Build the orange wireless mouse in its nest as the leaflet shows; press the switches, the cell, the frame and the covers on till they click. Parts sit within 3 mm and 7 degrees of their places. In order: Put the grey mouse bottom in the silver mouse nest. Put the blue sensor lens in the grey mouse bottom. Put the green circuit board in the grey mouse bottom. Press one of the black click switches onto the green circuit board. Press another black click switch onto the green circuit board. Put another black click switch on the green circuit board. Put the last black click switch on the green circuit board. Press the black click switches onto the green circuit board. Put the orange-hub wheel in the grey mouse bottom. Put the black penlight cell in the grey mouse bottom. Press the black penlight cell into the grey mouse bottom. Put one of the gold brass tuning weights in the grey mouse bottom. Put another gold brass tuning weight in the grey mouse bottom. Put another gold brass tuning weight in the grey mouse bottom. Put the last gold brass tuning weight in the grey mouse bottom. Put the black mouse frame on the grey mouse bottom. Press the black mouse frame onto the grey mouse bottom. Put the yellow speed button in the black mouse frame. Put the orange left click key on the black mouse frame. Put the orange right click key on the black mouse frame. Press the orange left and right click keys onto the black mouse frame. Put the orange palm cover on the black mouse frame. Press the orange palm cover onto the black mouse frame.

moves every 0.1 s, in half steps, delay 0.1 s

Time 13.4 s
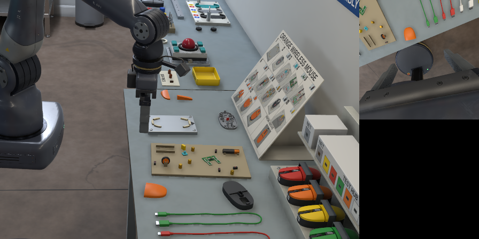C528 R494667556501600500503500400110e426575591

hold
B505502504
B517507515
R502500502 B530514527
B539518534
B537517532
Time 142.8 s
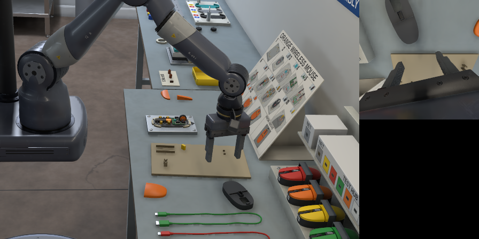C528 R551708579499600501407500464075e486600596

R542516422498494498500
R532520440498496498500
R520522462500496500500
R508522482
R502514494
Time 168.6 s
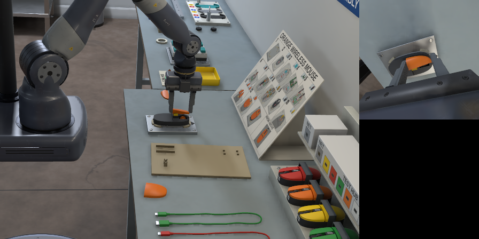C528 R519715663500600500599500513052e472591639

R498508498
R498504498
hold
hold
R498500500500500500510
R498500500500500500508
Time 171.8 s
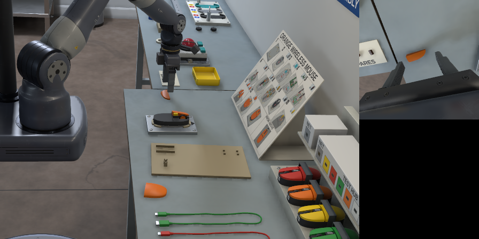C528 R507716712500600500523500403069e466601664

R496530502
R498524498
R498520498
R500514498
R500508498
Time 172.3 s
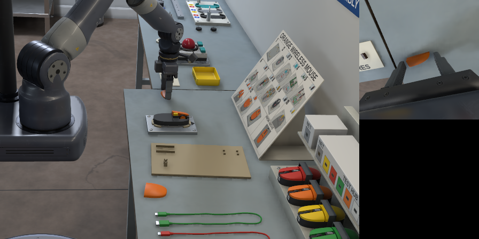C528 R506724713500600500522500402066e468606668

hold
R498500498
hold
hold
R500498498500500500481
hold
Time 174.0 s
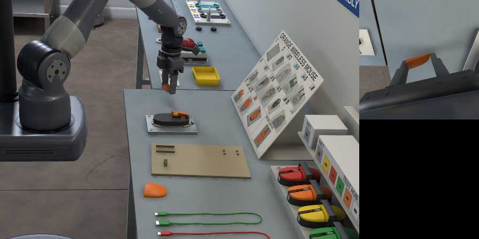C528 R508714703500600500548500412052e466598659

R520474410500434500500
R520478412500434500500
R520482410500432500500
R520486408500432500500
R520490410500438500500
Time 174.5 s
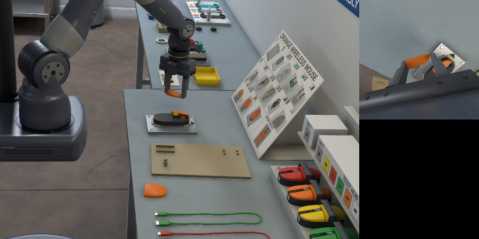C528 R514708679500600501590500456052e466589645

R520496412498442500500
R516506422498450500500
R514514436500458500500
R508522458500470500500
R502524480500482500500
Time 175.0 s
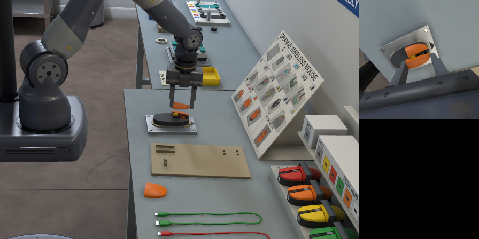C528 R520709656500600501600500507052e470588634

R500516494
hold
hold
hold
R500504502500498498500
R500512502
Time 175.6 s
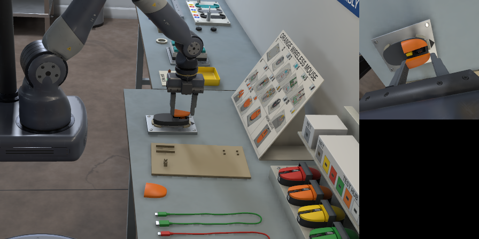C528 R520712655500600500599500512052e471589634

R498516500
R498516500
R498512500
R500508498
R500504498
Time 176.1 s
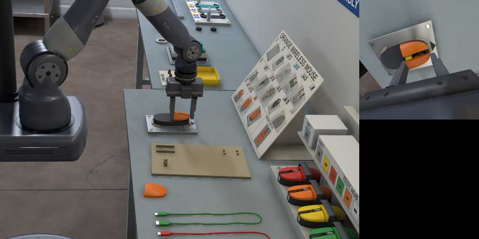C528 R520716656500600500599500513052e474591635

hold
hold
R500500498500500500510
R500500498500500500508
hold
hold
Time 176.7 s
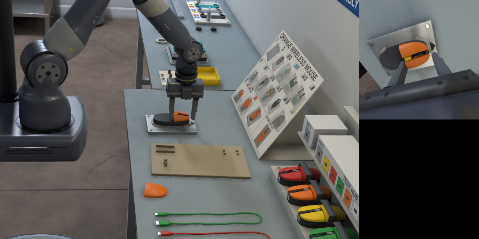C528 R520717655500600500599500513060e474591635

R498496498
R498492498
R498484500
R498476500
R500478500500488500500
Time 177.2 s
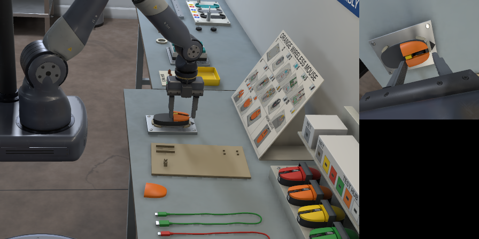C528 R520714655500600500599500513060e472589635

R500490502500470500500
R502496504500450500470
R502498506500434500500
R500500506500424500500
R500500506500422500500
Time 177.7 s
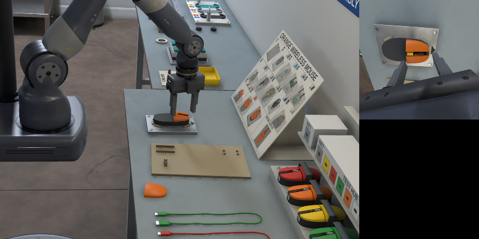C528 R520712657500600500585500553060e471589635

R500498504502422500500
R500498504502422500500
R500500506500422500500
R500500506500420500500
R500498506500426500500
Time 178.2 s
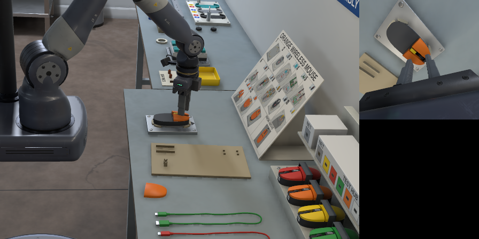C528 R521712659500600500528500596030e472590636

R502498504500436500500
R500506504500454500500
R500518500
R498520498
R498508498502500500500
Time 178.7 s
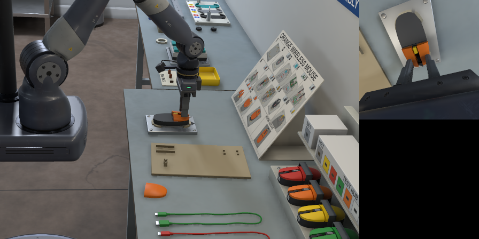C528 R521715660500600500487500599030e473591637

hold
hold
R500510498
R500518498
R500522498
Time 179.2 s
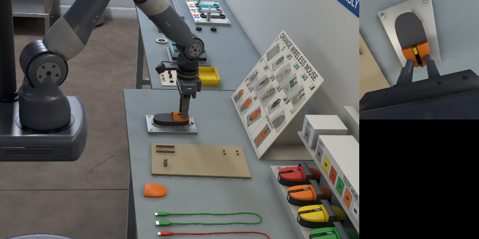C528 R521715660500600501486499599030e474591637

R498528498
R498528498
R498526498
R498514498
R498502498
R498500498
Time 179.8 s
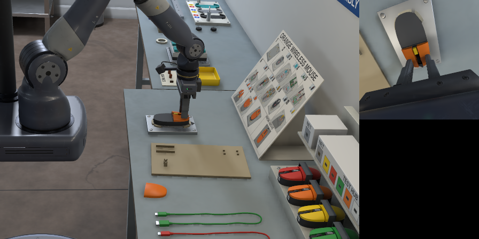C528 R521715660500600501486499599030e474592637

hold
hold
R500490498500502498540
R498480496500506500540
R496472482500520500536
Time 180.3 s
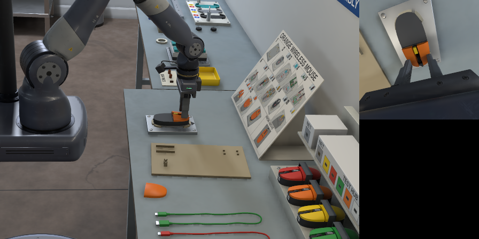C528 R521714660500600501487500599041e473591637

R492470462500538500500
R486474440500554500500
R482480426500566500500
R480484416500578500500
R478488412498586500500
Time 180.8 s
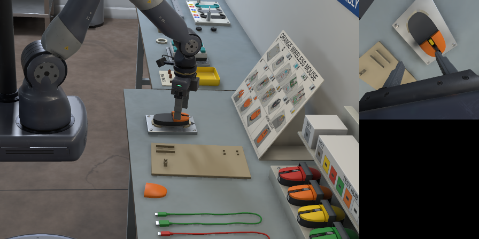C528 R517707644500600501540499592072e466584627

R478492410498590500500
R480494414498588500500
R480496416500588500500
R480498416500590500500
R480498418498590500500
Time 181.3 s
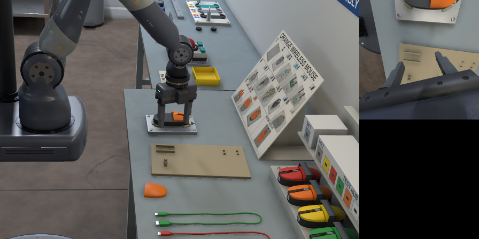C528 R513706622500600501592499539072e462581618

R480500418498590500500
R482500420498588500500
R482502420500588502500
R480504418500588500500
R480506416498590500500
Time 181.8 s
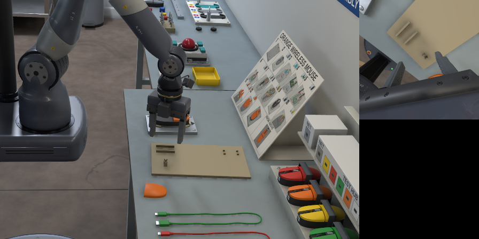C528 R508706600500600501590500457072e460580608

R480506416498588500500
R480510416498588500500
R480512416500584500500
R480514418500578502500
R482518426500568502500
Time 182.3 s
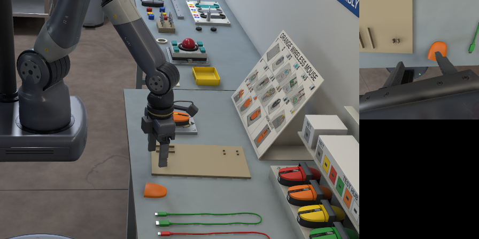C528 R503709577500600501531501405072e459581598

R486522442498554500500
R490524462498538500500
R496524480498524500500
R498514494
hold
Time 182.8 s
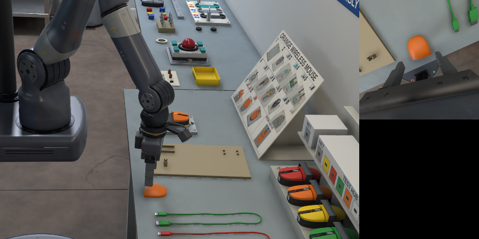C528 R500715566500600500492500400072e463585588

R498500500500500500500
R500500500
R500502500
R498512498
R494526496500498500500
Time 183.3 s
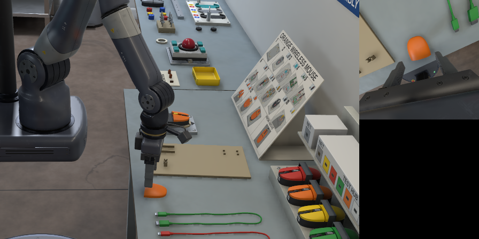C528 R500716566500600500492500400072e463585588

R494532498
R498532500
R500528500
R500522500
R500514500
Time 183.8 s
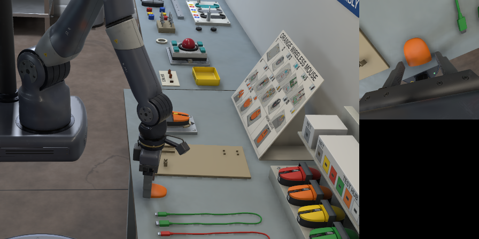C528 R499724565500600500492500400072e468590584

R498508500
R498504500
hold
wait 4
R500500502
hold
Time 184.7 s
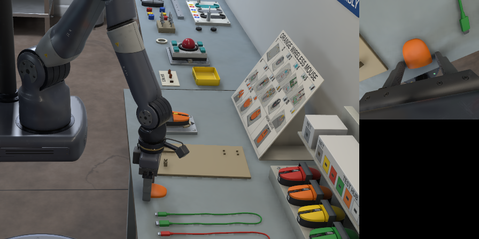C528 R499726565500600500492500400072e470591583

R500500502
hold
hold
R500498500500500500479
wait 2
R498500500
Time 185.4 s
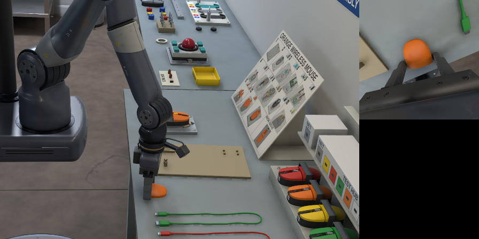C528 R500726566500600500492500400061e470591584

hold
hold
R498498500
R498490500500498500490
R500478504500496500500
R502468516500482500500
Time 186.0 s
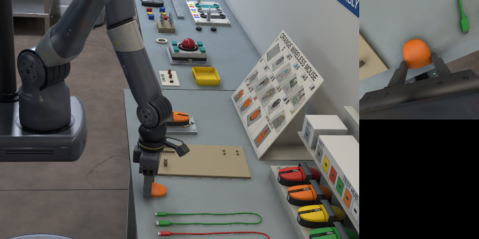C528 R499724566500600500493500400057e469590584

R504464532500464500500
R504466552500446500500
R506470570500432500500
R510472580500422500500
R510476586502414500500
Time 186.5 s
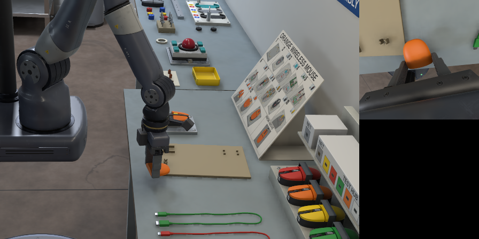C528 R501715581500600499545499411057e463583596

R508480586502410500500
R508482584502412500500
R510484582502412500500
R508486580502410500500
R508488580502410500500
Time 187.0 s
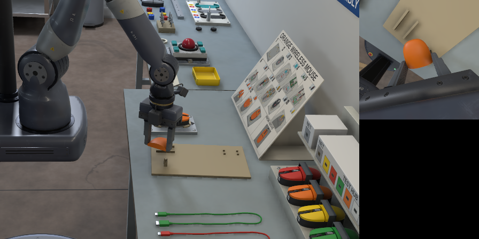C528 R504710604500600499597500474057e461580609

R508488580502410500500
R508490578502412500500
R508490578502412500500
R510492582502410498500
R510494584502410498500
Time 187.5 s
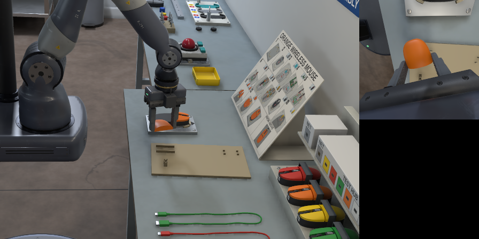C528 R506708623500600500588500548057e460580617

R508496584502410500500
R510496584500412500500
R510498586500416500500
R508502584502420500500
R506510574502432502500
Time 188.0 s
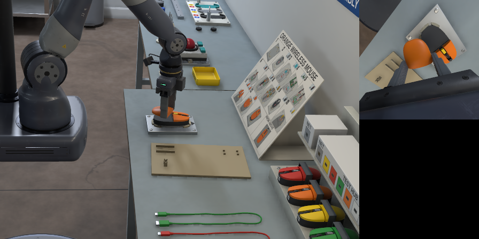C528 R508707649500600500517500598057e461582630

R506514560502446500500
R504520536502462500500
R502524516502478500500
R500516504502490500500
hold
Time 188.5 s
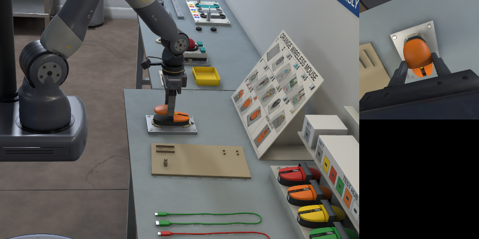C528 R509713658500600501486499599057e466586636

hold
hold
R500498498
hold
R500498498
hold
R500498498
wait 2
R498506496
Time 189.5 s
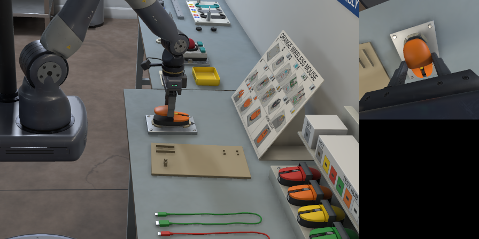C528 R510712658500600501486499599057e466586635

R496512496500502500500
R496518496
R498518498
R498516498
R498510498
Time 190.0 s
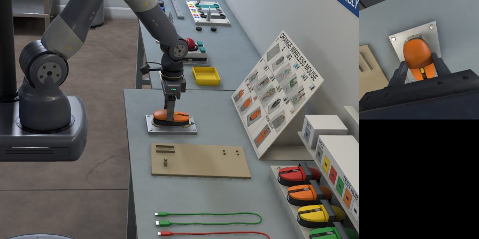C528 R509716658500600501487499599057e468588636

hold
hold
hold
hold
R496502498500500500510
R496502498500500500509
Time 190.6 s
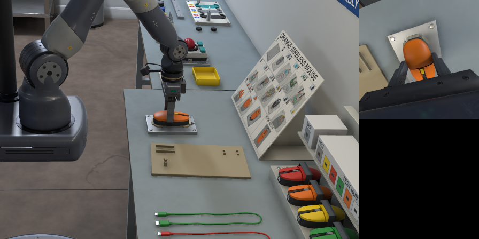C528 R509717658500600501487499599057e469588637

R498502498
hold
R500496498
R498488498
R498480500
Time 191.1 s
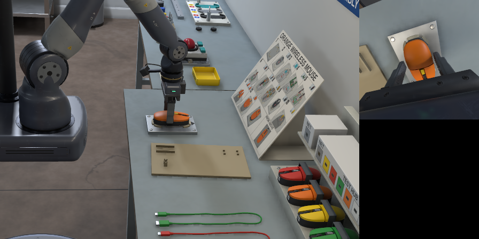C528 R509717658500600501487499599066e468588637

R498474500
R494476498
R482486496500502500500
R474496494500500500460
R472500494500498500460
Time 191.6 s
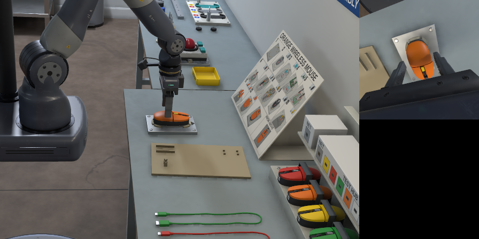C528 R506712657500600501487499599062e464585635

R476500496500498500460
R488498498500498500460
R496504498500500500465
R500512498
R500512498
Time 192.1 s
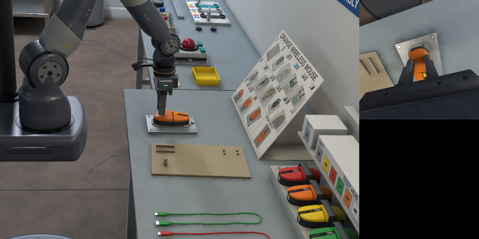C528 R503714657500600501486499599017e463584635

R500506500
hold
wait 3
R498508498
R498516498
R498522498
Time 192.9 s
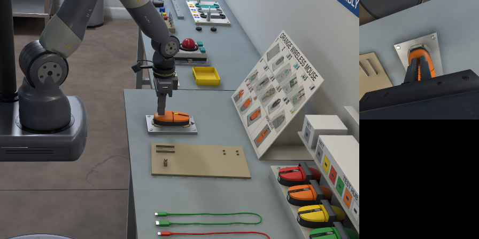C528 R503714657501600501486499599008e464585636

R498526498
hold
hold
R498512498
R498502498
R498500498
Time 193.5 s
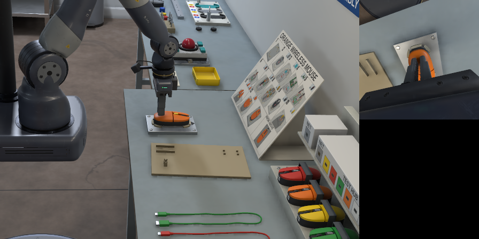C528 R503715657502600501486499599008e464585636

hold
hold
R500490498
R498478498500500502540
R498462498500500500540
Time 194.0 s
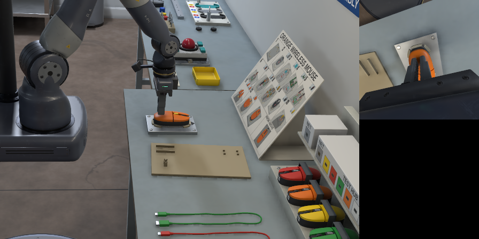C528 R503712657500600501486499599010e462584635

R494448498500500500540
R484430496500500500540
R478422496500500500532
R478436496
R486460496
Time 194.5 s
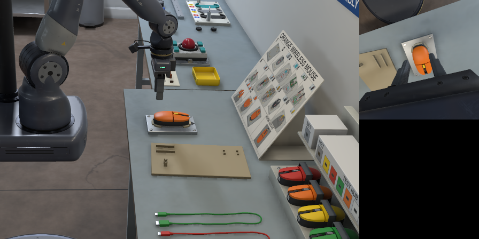C528 R499695656501600501486499599055e448576628

R492484498
R498494498
R500500498
hold
hold
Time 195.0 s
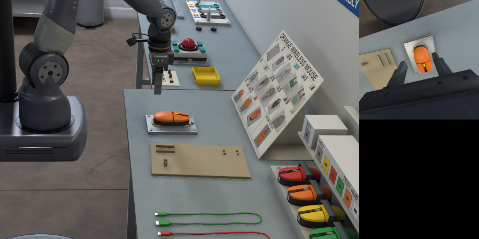C528 R498693656500600501486499599060e446576627

hold
hold
hold
hold
hold
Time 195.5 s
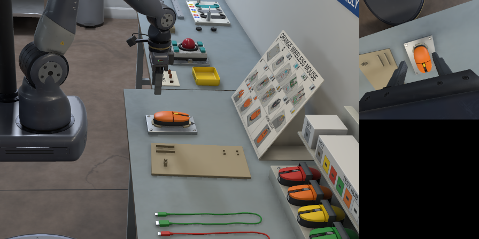C528 R498693656500600501486499599060e446576627

hold
hold
hold
hold
hold
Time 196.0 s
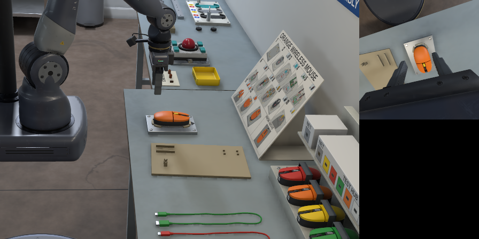C528 R498693656500600501486499599060e446576627

done
